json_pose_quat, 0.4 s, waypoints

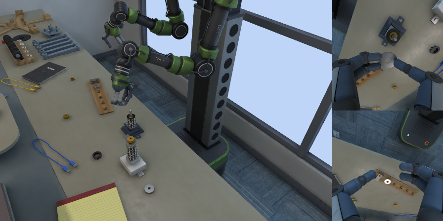R 322 -339 173, 0 0 -100, -43 90 0, 46, tips 0 -32 129, 12 31 130, -12 31 130. L 510 95 139, 0 -1 -100, 87 49 -1, 24, tips 0 21 129, 12 -20 131, -12 -20 130. Base. Camera 908 948 848, -46 -62 -63, -81 59 1
{"right": {"position": [0.322, -0.339, 0.173], "rotation": [0.002, 0.220, -0.976, -0.001], "gripper": 0.046, "thumb": [0.000, -0.032, 0.129], "index": [0.012, 0.031, 0.130], "middle": [-0.012, 0.031, 0.130]}, "left": {"position": [0.510, 0.095, 0.139], "rotation": [0.001, 0.506, 0.862, -0.004], "gripper": 0.024, "thumb": [0.000, 0.021, 0.129], "index": [0.012, -0.020, 0.131], "middle": [-0.012, -0.020, 0.130]}, "base": [0.000, 0.000, 0.000]}

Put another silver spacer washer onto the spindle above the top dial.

{"left": {"position": [0.511, 0.122, 0.140], "rotation": [0.001, 0.476, 0.880, 0.000], "gripper": 0.009, "thumb": [0.000, 0.015, 0.127], "index": [0.012, -0.016, 0.129], "middle": [-0.012, -0.017, 0.129]}}
